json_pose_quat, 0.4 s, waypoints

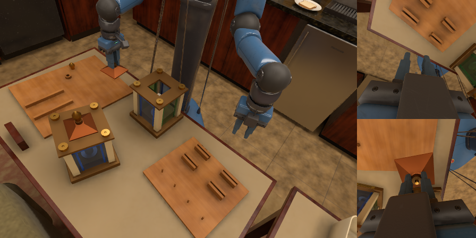R 355 -189 159, 3 1 -100, -98 20 -3, 21. L 502 379 220, 0 0 -100, 1 -100 0, 28. Base. Camera 992 280 765, -62 -14 -77, -37 92 13
{"right": {"position": [0.355, -0.189, 0.159], "rotation": [0.016, -0.631, 0.775, -0.004], "gripper": 0.021}, "left": {"position": [0.502, 0.379, 0.220], "rotation": [0.000, 1.000, 0.004, 0.001], "gripper": 0.028}, "base": [0.000, 0.000, 0.000]}

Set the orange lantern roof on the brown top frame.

{"right": {"position": [0.381, -0.062, 0.254], "rotation": [0.053, -0.617, 0.785, -0.009], "gripper": 0.001}}
